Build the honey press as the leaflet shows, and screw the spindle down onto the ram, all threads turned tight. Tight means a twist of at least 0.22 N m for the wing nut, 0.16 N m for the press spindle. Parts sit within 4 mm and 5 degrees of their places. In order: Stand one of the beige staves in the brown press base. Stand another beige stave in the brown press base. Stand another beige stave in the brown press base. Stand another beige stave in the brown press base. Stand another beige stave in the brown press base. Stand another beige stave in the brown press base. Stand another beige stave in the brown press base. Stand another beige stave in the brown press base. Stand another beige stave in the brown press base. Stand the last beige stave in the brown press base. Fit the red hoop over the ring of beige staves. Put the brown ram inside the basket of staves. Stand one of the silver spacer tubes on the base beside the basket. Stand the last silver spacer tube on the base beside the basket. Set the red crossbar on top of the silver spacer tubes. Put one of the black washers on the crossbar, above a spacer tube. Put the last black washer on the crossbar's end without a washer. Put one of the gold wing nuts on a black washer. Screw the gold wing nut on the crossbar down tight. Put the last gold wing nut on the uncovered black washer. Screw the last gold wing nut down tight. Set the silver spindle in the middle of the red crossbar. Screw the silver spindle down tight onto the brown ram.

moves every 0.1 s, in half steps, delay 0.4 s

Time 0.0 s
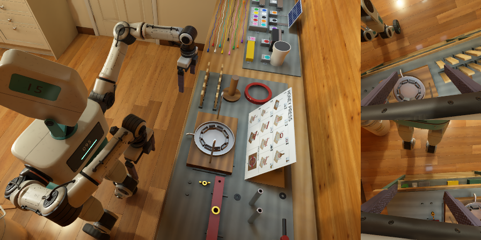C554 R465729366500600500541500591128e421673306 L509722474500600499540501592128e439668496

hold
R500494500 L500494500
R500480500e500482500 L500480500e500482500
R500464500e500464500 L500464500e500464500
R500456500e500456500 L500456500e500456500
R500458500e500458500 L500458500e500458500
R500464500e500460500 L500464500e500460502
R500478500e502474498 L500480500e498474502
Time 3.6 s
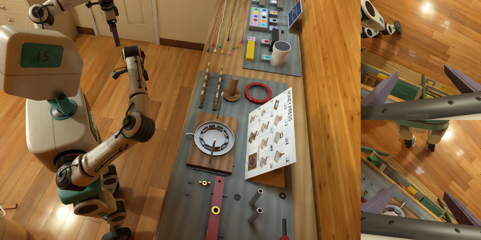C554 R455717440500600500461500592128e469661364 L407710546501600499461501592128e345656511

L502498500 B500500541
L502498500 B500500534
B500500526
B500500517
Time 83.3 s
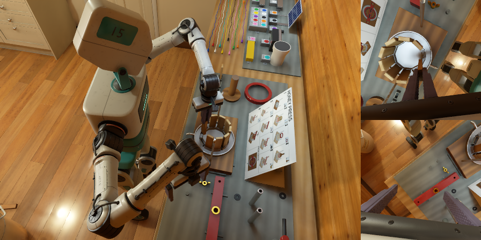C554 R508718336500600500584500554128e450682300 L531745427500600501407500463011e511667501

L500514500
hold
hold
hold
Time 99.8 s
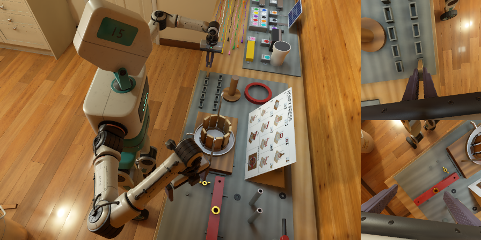C554 R508718336500600500584500554128e450682300 L545767553500600500402500520011e471695564

L499450494
L499430486
L497424462
L492428436
L490438418
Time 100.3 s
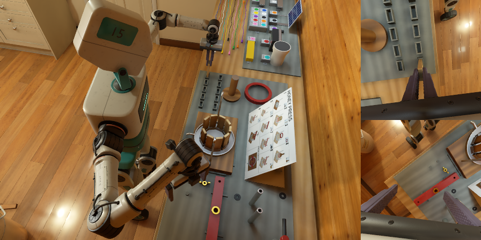C554 R508718336500600500584500554128e451682300 L545763553500600500402500520011e471694564

L487450409
L488460402e521468483
L488466400e526462478
L486468401
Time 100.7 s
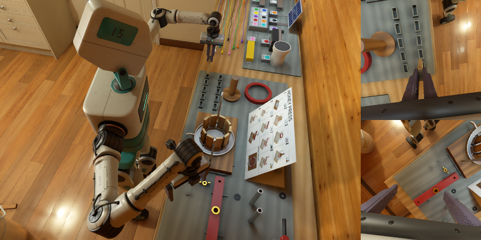C554 R508718336500600500584500554128e451682300 L544746542500600500402500520011e472690563

L486472401
L487476398
L487476398
L487476396e535460455
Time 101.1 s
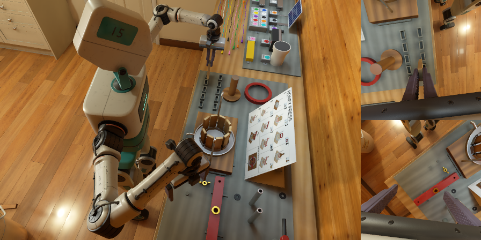C554 R508718336500600500584500554128e450682300 L541738521500600501402500520011e477683559

L485478397e534458449
L485480399e533462447
L487480398e536466441
L487482396e535468437
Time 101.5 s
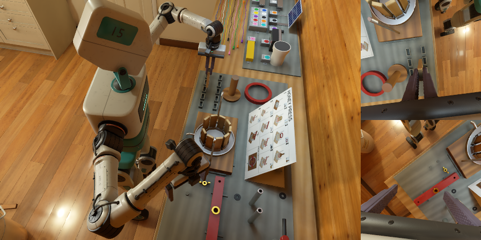C554 R508718336500600500584500554128e450682300 L538732498500600501402500520011e485676552

L485484397e532470431
L485484397e529470428
L487484396498502498500e527474422
L485488397e525478419
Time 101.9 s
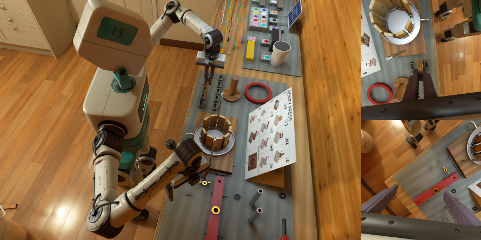C554 R508718336500600500584500554128e450682300 L535727475500600501402500520011e493667539

L485494397e520482417
L487502407
L488514421
L492538448
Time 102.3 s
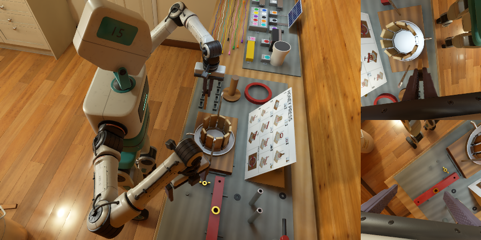C554 R508718336500600500584500554128e450682300 L532724452500600501402500520011e500661522

L497560476
L499576494
L500580500e516524498
L500566500
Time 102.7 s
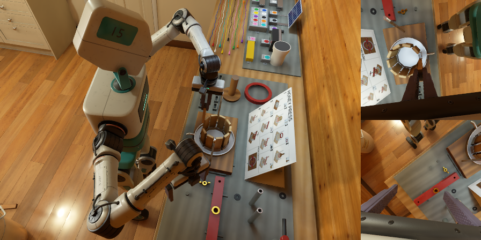C554 R508718336500600500584500554128e450682300 L529726432500600500402500521011e504658505

L500546500
L500532500
L500522500
L500512500
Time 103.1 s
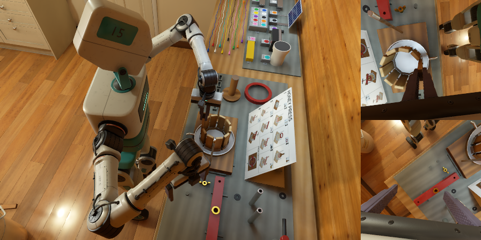C554 R508718336500600500584500554128e450682300 L529742431500600500402500520011e508663503

hold
hold
hold
L498508502
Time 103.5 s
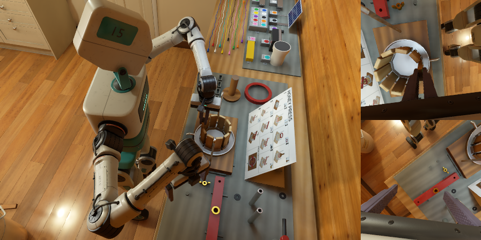C554 R508718336500600500584500554128e450682300 L529749431500600500402500521011e510666502

L498518502502502500500
L500524502
L500526500500500500516
L500524500
L500520500
L500512500
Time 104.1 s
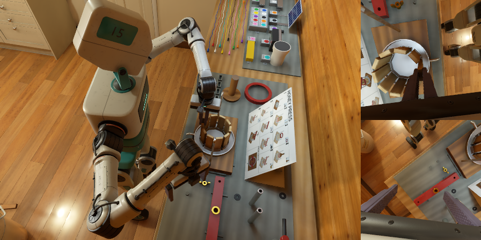C554 R508718336500600500584500554128e450682300 L529751431500600500402500521011e511667502

hold
hold
hold
hold
